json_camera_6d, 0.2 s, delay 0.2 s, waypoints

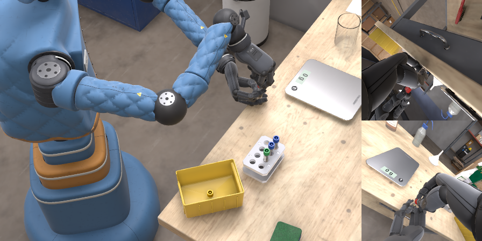R 233 -117 1753, 8 62 78, 81 42 -42, 0, tips 17 40 122, 24 54 123, 6 55 124, -14 43 57. L 249 -79 1803, 94 23 -23, 29 -92 28, 0, tips 27 -50 119, 25 -60 123, 6 -32 82, -13 -48 117. Camera 1409, -7 -62 -78
{"right": {"position": [0.233, -0.117, 1.753], "rotation": [0.587, -0.665, 0.461, 0.805, 0.423, -0.416], "gripper": 0.000, "thumb": [0.017, 0.040, 0.122], "index": [0.024, 0.054, 0.123], "middle": [0.006, 0.055, 0.124], "ring": [-0.014, 0.043, 0.057]}, "left": {"position": [0.249, -0.079, 1.803], "rotation": [0.147, 0.330, 0.933, 0.293, -0.915, 0.277], "gripper": 0.000, "thumb": [0.027, -0.050, 0.119], "index": [0.025, -0.060, 0.123], "middle": [0.006, -0.032, 0.082], "ring": [-0.013, -0.048, 0.117]}}

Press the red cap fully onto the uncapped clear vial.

{"right": {"position": [0.233, -0.117, 1.753], "rotation": [0.588, -0.661, 0.466, 0.805, 0.425, -0.414], "gripper": 0.001, "thumb": [0.018, 0.053, 0.117], "index": [0.024, 0.048, 0.121], "middle": [0.006, 0.046, 0.120], "ring": [-0.013, 0.042, 0.057]}, "left": {"position": [0.249, -0.079, 1.803], "rotation": [0.145, 0.328, 0.933, 0.293, -0.915, 0.276], "gripper": 0.000, "thumb": [0.026, -0.064, 0.111], "index": [0.024, -0.049, 0.118], "middle": [0.006, -0.038, 0.092], "ring": [-0.012, -0.039, 0.111]}}
